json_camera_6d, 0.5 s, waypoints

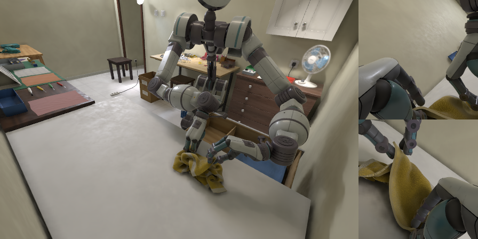R 68 157 788, -10 87 48, -58 34 -74, 2, tips 21 43 154, 30 67 155, 6 64 154. L 133 153 636, -74 56 37, 67 62 40, 8, tips 21 -42 154, 30 -72 155, 6 -68 155. Base. Camera 736, 5 -83 -55
{"right": {"position": [0.068, 0.157, 0.788], "rotation": [0.811, 0.353, -0.466, -0.576, 0.343, -0.742], "gripper": 0.002, "thumb": [0.021, 0.043, 0.154], "index": [0.030, 0.067, 0.155], "middle": [0.006, 0.064, 0.154]}, "left": {"position": [0.133, 0.153, 0.636], "rotation": [0.006, -0.542, 0.840, 0.672, 0.625, 0.398], "gripper": 0.008, "thumb": [0.021, -0.042, 0.154], "index": [0.030, -0.072, 0.155], "middle": [0.006, -0.068, 0.155]}, "base": [0.000, 0.000, 0.000]}

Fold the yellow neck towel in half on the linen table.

{"right": {"position": [0.064, 0.163, 0.788], "rotation": [0.810, 0.358, -0.464, -0.576, 0.336, -0.745], "gripper": 0.000, "thumb": [0.022, 0.061, 0.148], "index": [0.029, 0.054, 0.151], "middle": [0.006, 0.056, 0.152]}, "left": {"position": [0.134, 0.156, 0.636], "rotation": [0.006, -0.543, 0.840, 0.672, 0.624, 0.399], "gripper": 0.000, "thumb": [0.021, -0.051, 0.154], "index": [0.030, -0.060, 0.154], "middle": [0.006, -0.060, 0.154]}, "base": [0.000, 0.000, 0.000]}
